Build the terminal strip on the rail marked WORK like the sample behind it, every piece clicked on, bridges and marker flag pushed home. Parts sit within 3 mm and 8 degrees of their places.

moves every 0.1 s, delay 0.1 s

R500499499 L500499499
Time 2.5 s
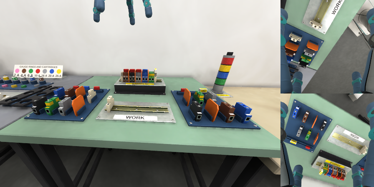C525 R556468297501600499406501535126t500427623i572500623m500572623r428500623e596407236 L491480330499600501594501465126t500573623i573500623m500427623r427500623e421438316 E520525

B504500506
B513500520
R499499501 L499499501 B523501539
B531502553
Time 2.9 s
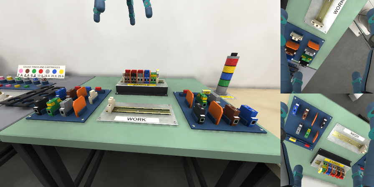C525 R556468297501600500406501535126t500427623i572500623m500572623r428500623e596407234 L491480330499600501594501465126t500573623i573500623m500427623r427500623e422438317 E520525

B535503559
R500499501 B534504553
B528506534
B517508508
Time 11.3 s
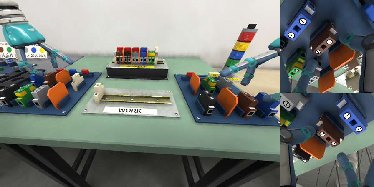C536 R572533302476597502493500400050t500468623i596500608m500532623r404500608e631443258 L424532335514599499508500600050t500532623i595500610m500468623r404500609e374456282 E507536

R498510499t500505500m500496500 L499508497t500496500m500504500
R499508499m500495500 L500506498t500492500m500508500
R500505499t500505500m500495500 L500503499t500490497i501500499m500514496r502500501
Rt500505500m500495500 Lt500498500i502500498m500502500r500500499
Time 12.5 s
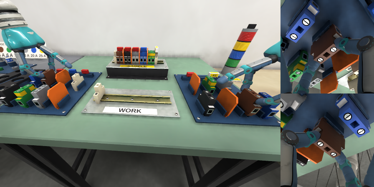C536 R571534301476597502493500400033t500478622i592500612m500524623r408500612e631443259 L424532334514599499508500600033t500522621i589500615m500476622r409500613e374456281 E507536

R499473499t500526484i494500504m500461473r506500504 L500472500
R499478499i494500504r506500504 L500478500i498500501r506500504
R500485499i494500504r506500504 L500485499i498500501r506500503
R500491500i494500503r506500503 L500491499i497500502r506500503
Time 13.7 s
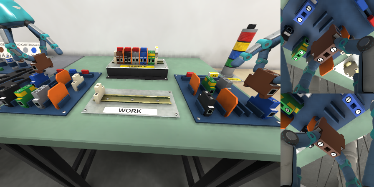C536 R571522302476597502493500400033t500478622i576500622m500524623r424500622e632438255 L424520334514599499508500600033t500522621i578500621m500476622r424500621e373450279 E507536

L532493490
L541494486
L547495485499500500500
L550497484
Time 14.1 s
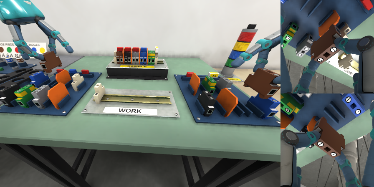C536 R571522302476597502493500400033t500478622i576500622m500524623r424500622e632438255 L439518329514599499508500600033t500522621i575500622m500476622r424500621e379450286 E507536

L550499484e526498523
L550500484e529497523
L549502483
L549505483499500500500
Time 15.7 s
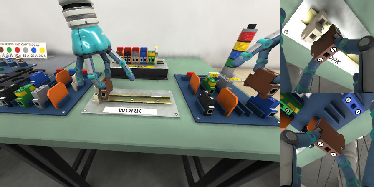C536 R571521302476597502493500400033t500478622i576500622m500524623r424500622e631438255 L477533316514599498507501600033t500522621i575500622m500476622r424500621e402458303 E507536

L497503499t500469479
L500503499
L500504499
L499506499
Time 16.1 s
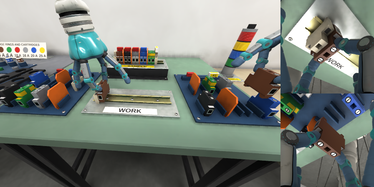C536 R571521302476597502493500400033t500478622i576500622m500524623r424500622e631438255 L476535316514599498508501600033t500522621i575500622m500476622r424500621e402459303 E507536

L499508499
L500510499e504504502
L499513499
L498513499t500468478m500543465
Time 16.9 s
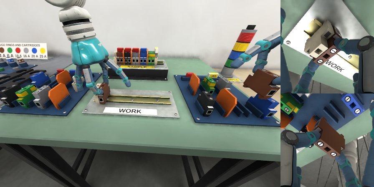C536 R571522302476597502493500400033t500478622i576500622m500524623r424500622e631438255 L476538317514599498508501600033t500522621i575500622m500476621r424500621e402460304 E507536

L500496499
L500496499
hold
hold
R495495500 L500498499t500482491m500527486
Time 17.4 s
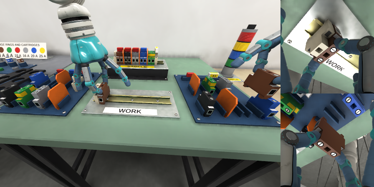C536 R571522302476597502493500400033t500478622i576500622m500524623r424500622e632438255 L476537316514599498508501600033t500522621i575500622m500476622r424500621e402459303 E507536

R487493501 Lt500501500m500501500
R474494503 L500499499t500502500m500499500
R462496505 L500498499t500502500m500498500
R454499507 L499492499t500502500m500497500
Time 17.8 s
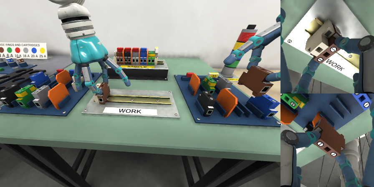C536 R565520303476597502492500400033t500478622i576500622m500524623r424500622e628437258 L476537316514599498508501600037t500524621i575500622m500474622r424500621e402460303 E507536

R451502508 L496486500t500502500i501500499r499500499
R450503508e461498531 L483484506501500503500
R450504507 L469485513501500507500t500503501i509500495m500498500r491500495
R450505507t500526485i499500500r501500500 L460488517501500511500t500504501i515500492m500498500r486500493
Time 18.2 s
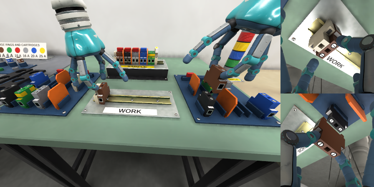C536 R545521306476597501493500400033t500478622i576500622m500524623r424500622e614436272 L473533317512599498508501600042t500527621i575500621m500471622r424500621e400457302 E507536

R450505507 L456491518501500514500t500507501i514500492m500495500r488500493
R451506508 L454493519502500516500t500512501i510500494m500489501r489500492e496488495
R450506508 L455494519502500516500i507500495
R451507507 L458496517501500514500i506500495r496500497
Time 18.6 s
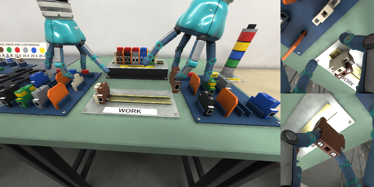C536 R523524310476597502493500400033t500478622i575500622m500524623r425500622e595438283 L454529326493600500507500600054t500534623i590500614m500467623r411500614e395451298 E507536

R451508507 L463499515501500511500
R451509507 L474502510501500507500
R452509507 L485503505i502500499r497500497
R456509507 L493501502r497500497
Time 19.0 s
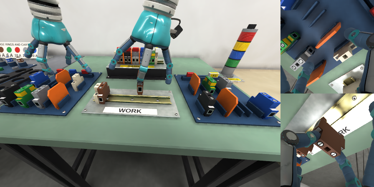C536 R501528313476597501493500400033t500478622i575500622m500524623r425500622e575444289 L438528332477597502507500600067t500540623i595500609m500460623r408500612e393450297 E507536

R462509506500500500500 Lr497500497
R474507503 Lr498500498
R485505501 Lr496500496
R494502501t500525486
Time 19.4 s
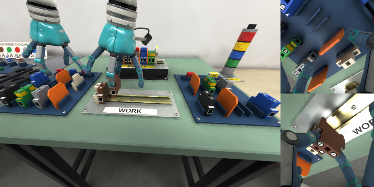C536 R485533316476597501493499400033t500478622i575500622m500524623r425500622e560452290 L436529333476597502507500600067t500540623i596500608m500460623r408500612e392450296 E507536

hold
R500498499
hold
R499499499 L500500499
R494503498 L500504500
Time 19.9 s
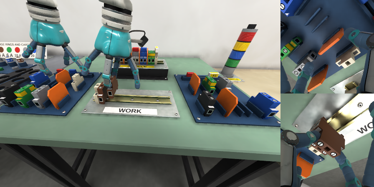C536 R483534316476597501493500400033t500478622i575500622m500524623r425500622e558453290 L436529333476597502507500600067t500540623i596500609m500460623r408500612e392450296 E507536

R489506496 L500509500
R491506497 L499512500
R496504498 L499512499
R499503499 L500509499
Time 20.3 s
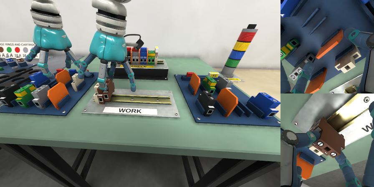C536 R480536315476597501493500400033t500478622i575500622m500524623r425500622e555455289 L436533334476597502507500600067t500540623i596500609m500460623r408500612e393453297 E507536

R500504499 L500505499t500496500m500504500
R500506499 L500502499t500495500m500505500
R500508499 Lt500495500m500505500
R500510499m500462474 Lt500495500m500505500
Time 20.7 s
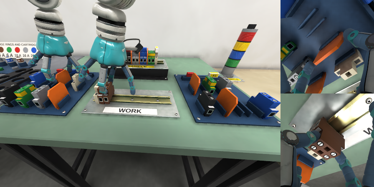C536 R479538315476597501493500400033t500478622i575500622m500524622r425500622e554456289 L436536334476597502507500600062t500538623i596500609m500462623r408500612e393454298 E507536

R501513499 Lt500495500m500506500
R501512499t500528483m500461474 Lt500493498m500511497
Rt500528482m500460472 Lt500479492i497500502m500531487r498500498
R501505499t500530480m500458469 L499498501t500468483i495500504m500545472r501500501
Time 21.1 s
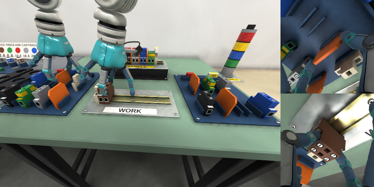C536 R479539316475597502492500400033t500478622i575500622m500525622r425500622e554457290 L436536334476597502507500600055t500534623i596500609m500466624r408500612e393455298 E507536

R501500498t500530479m500456467 L500496501i495500504m500543474r503500503
R501497498t500531478m500455465 L500494500t500469485i495500504m500541476r504500503
R501495498t500532478m500455464 L500494499t500472487i495500504m500540478r504500503
Li495500504r504500503
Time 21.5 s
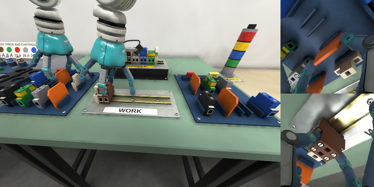C536 R479539315476597502493500400033t500478622i575500622m500525622r425500622e554456289 L436535334476597502507500600051t500532622i591500613m500467623r411500615e393454297 E507536

Rt500531478m500456464 L500497499t500473488i494500504m500539479
Rm500456465 Li494500504m500539480
Li494500504m500538480
Rt500524486m500464477 Lt500474488i495500503
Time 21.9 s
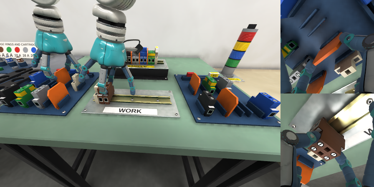C536 R479539315476597502493500400033t500478622i575500622m500525622r425500622e554456289 L436534334476597502507500600051t500532622i585500617m500467623r415500617e393453297 E507536

R500497499t500509496m500486495
R500498499t500499500m500501500
Rt500498500m500502500
R501498499t500497500m500503500
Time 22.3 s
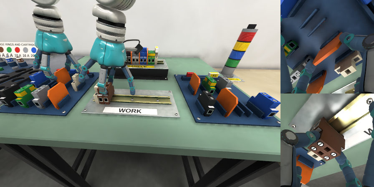C536 R479539315476597501493500400035t500477622i575500622m500526623r425500622e554456289 L436534334476597502507500600051t500532622i580500620m500467623r415500618e393453297 E507536

R501492499t500497500m500503500 Li499500500
R503486498t500494500i510500495m500504500r490500495 L500497499
R515485496i514500492r486500492 L500492499i498500501
R530487494i512500493r488500493 L500484499i497500501
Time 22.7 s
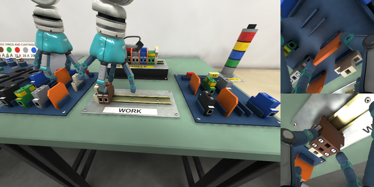C536 R480536315476597502493500400043t500473622i577500621m500529623r423500621e555454289 L436534334476597502507500600051t500532622i579500620m500467623r415500618e393453297 E507536

R540488492t500498501i511500493r489500493 L501472499
R544490491i508500495r492500495e539479498 L504464498e500481495
R546492490i507500495r493500495 L519470492
R546492490i504500496r496500496 L536482486
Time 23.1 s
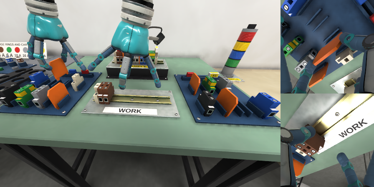C536 R496531312476597502493500400049t500468623i592500612m500531623r408500612e570446289 L437524334476597502507500600051t500532622i576500622m500467623r415500618e392448296 E507536

R546494491 L545491484
R546495492 L546495483
R546496491i503500497r497500497 L546496482
R546496490i503500497r497500497 L547497482
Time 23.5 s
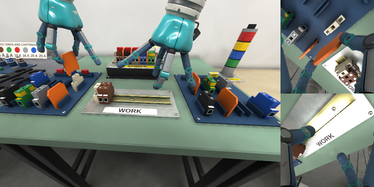C536 R516529309476597502493500400050t500468623i593500611m500531623r407500611e588440285 L454519327476597502507500600051t500532622i576500622m500467623r415500618e403446301 E507536

R546497491 L547499482e540497512
R545499492 L546501482e541498510
R541501492501500500500 L544504482e540505509
R535503492 L540508483
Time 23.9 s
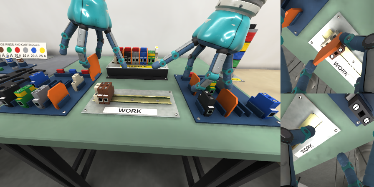C536 R536528305476597501493500400050t500468623i593500612m500531623r407500612e606438278 L474519320476597502507500600051t500532622i576500622m500467623r415500618e420445306 E507536

R523505495 L523520489
R513506497 L506530497
R504503498 L497527500
R501500499 L497517499
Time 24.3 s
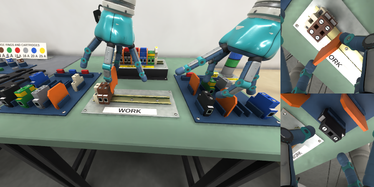C536 R547531303476597502493500400050t500468623i592500612m500531623r407500612e615439273 L485528315476597502507500600051t500532622i576500622m500467623r415500618e430451309 E507536

L499507499
hold
hold
hold
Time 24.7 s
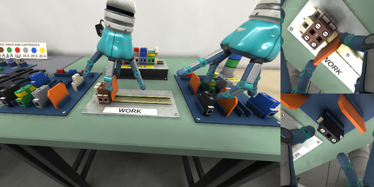C536 R548531303476597502493500400050t500468623i592500612m500531623r407500612e615439273 L485533315476597502507500600051t500532622i576500622m500467623r415500618e431454309 E507536

R500504500 L496500500
R500510500 L492502500
R500512500 L493502500
R500511500t500504500m500497500 L497502500
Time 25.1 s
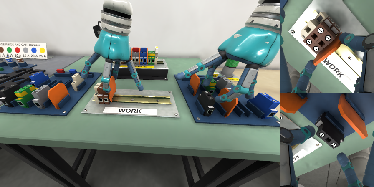C536 R548534303476597502493500400050t500468623i592500612m500531623r407500612e615441274 L483534316476597502507500600051t500532622i576500622m500467623r415500618e429454309 E507536

R500509499t500508500m500492500e496503504 L500503499
R500506499t500510497i503500498m500486496r497500498 L500504499
Rt500503500i504500497m500498500r496500497 L499506499
Rt500504499m500495499 L500508499
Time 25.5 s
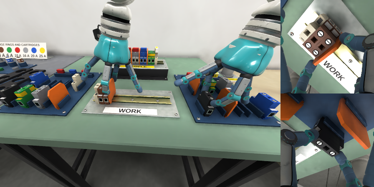C536 R548538303476597502493500400037t500475623i593500611m500525622r407500611e613443275 L482536316476597502507500600051t500532622i576500622m500467623r415500618e429456309 E507536

Rt500519492i500500499m500476489r500500499 L500510499
Rt500531481i497500503m500460472r503500503 L499512499
R500495500t500534475i494500504m500456462r506500505 L499511499500500500500
R500489500t500532477i494500504m500457464r506500504 L499509499t500471487m500541478
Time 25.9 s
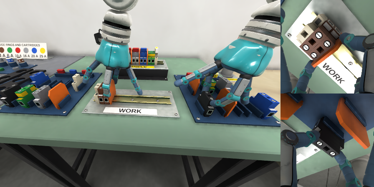C536 R548538303476597502493500400033t500477622i592500612m500524622r408500612e614443276 L483538316476597503507499600051t500532622i576500622m500467622r415500618e429457310 E507536

R500481500t500531478i495500504r506500504 L499501499t500470486m500543476
R500475500t500531479i494500504m500456464r504500503 L499496499t500469485m500544475
R499472500t500532478m500455462r506500504 L500494499
R499473499 L500493499t500469485m500543475
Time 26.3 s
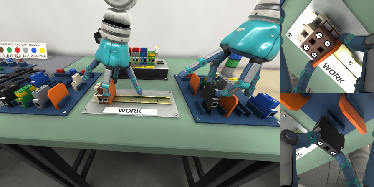C536 R548530303476597502493500400033t500478621i586500617m500525622r413500616e615439273 L482537316476597502507500600051t500532622i576500622m500467622r415500618e429457310 E507536

R500477498i496500502m500457464r503500502 L500493499
R500484498t500528480i495500502m500461468r501500501 Lt500471486m500542476
R500491498t500527482i495500502m500462470r501500500 Lm500541477
Rt500526483i495500502m500463472r500500499 Lt500472487m500540478
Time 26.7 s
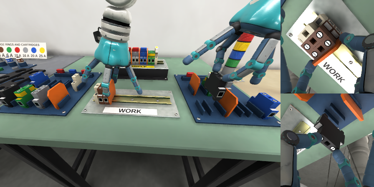C536 R548522303476597502492500400027t500480621i580500620m500521621r417500619e616435269 L482537316476597502507500600051t500532622i576500622m500467623r415500618e429456309 E507536

Rt500525484m500464473r499500499 Lt500473488m500539479
Rt500524485m500465475r502500501
Rt500523486m500466476r505500503 Lm500538480
Ri499500501m500467477r505500502
R500502499t500522487m500468478 L500495499t500486496m500521493
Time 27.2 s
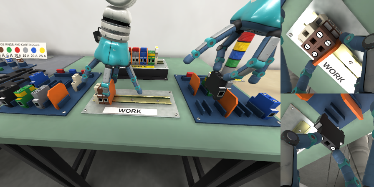C536 R548522303476597502493500400027t500481621i576500621m500521622r419500620e616435269 L482537316476597502507500600052t500532622i576500622m500467623r415500618e429456309 E507536

R500508499500499501500t500521488r502500501 L500497499t500501500m500501500
R500514499499499503500m500469479r502500501 Lt500502500m500499500
R501519499499499505500 Lt500503500m500498500
R501516499499499505500m500470480 L500496499t500503500m500497500
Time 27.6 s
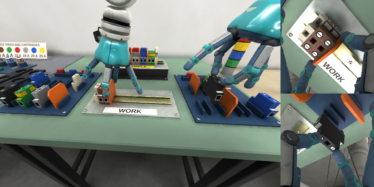C536 R548525303474597501494499400027t500480621i576500622m500521622r423500621e617437270 L482536316476597502507499600056t500534623i576500622m500465624r415500618e429456309 E507536

R501507499 L500494499t500505500i506500497m500495499r497500498
Rt500520489m500470481 L497490499500501500500t500505500i513500493m500495499r495500496
L492486498500504500500i514500492
L485486497500510500500i513500491m500499500
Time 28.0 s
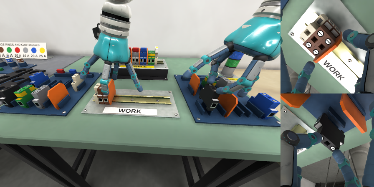C536 R548530303470595500495498400027t500480621i575500622m500521622r424500622e618442271 L482534316476597503508499600065t500538623i581500619m500461623r413500616e428455309 E507536

L479489497500518500500i509500493r491500492
Rt500519489m500472482 L475492498500524500500t500496500i507500494m500505500
Rt500518490m500473483 L474494498500529500500e473490492
Rm500474484e497497501 L474495497500533500500t500496500m500505500e471490490
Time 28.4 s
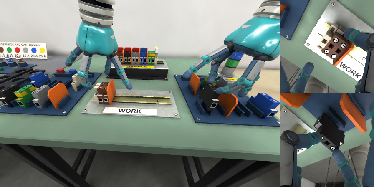C536 R548530303470595500494498400027t500480621i575500622m500520622r424500622e619441271 L474530316478597508532499595066t500539623i594500611m500460623r410500614e419451307 E507536

Rt500517491 L473496497500536500500t500496500m500504500e468492488
Rm500475485 L473496497500538500500t500496500m500504500
L473497497500540500500m500505499
L473497497500542500500t500485496i499500502m500522493r498500498
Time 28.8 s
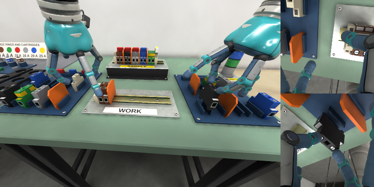C536 R548530303470595500494498400027t500480621i575500622m500520622r424500622e618441271 L463528315485597519576499565055t500534623i596500608m500465623r408500612e405447302 E507536

L472497497500544500500t500496499i500500501m500506499r496500496
L472497498500545500500t500486496i498500502m500518494r498500498e461494470
L472498498501545500500t500507502i500500499m500490503r494500494e463494467
L473498498501545500500m500490503
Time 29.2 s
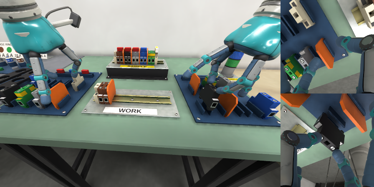C536 R548530303470595500494498400027t500480621i575500622m500520622r424500622e618440271 L451527314499597524600499506034t500525621i596500609m500478620r408500613e387445291 E507536

L473498498500544501500i502500498
L472498498500543501500t500504501i502500498r497500497
L473498499501541500500i502500498r497500497
L473499499501540500500
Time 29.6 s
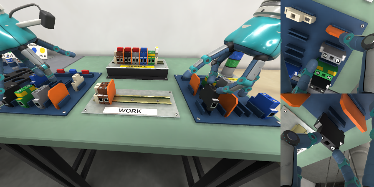C536 R548530303470595500494498400027t500480621i575500622m500520622r424500622e618441271 L440527314513597520583500444049t500531623i593500612m500469623r407500611e373444276 E507536

L473499499500539500500i502500498
L473500499500538500500i504500496
L472500500501535500500
L472500499501532501500
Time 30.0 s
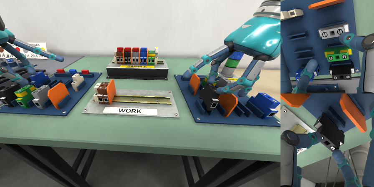C536 R548530303470595500494498400027t500480621i575500622m500520622r424500622e618441271 L428527313523597509539500408050t500532623i591500613m500468623r407500612e366445265 E507536

L473500499501529501500
L475501499500523500500
L477502499500514500500
L481502499500506501500
